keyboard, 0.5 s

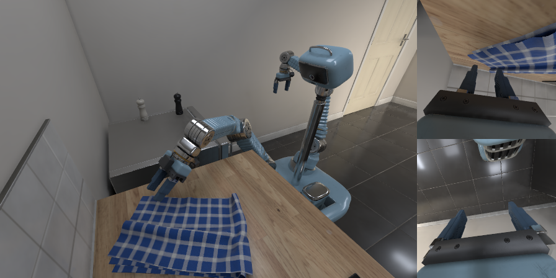R 504 474 1327, 0 100 0, -91 0 -41, 94. L -177 444 392, -62 64 -45, 59 0 -81, 40. Camera 1405, -2 55 83, 100 4 0

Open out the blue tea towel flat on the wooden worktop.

L> a2 f25 s4
